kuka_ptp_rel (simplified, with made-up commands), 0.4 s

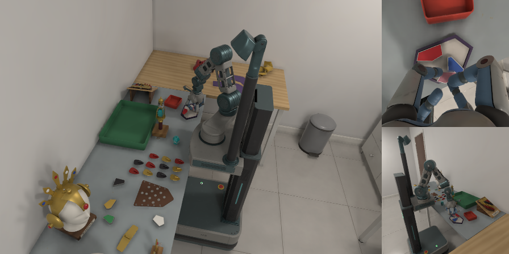R joints 113 -76 18 137 6 15 119, 219 -368 820, 6 -18 -98, -93 -37 1, 22, tips 0 -21 157, 21 0 125, 0 20 157, -21 0 125. Torso joints 573. Base. Camera 62 1210 2034, 8 -75 -66, -98 -17 8

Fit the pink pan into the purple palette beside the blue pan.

PTP_REL {A1 4.64, A2 -7.45, A3 2.41, A4 -0.87, A5 1.14, A6 -0.44, A7 11.35}
GRIP(7.1)
SET_torso({t1 -1.1})
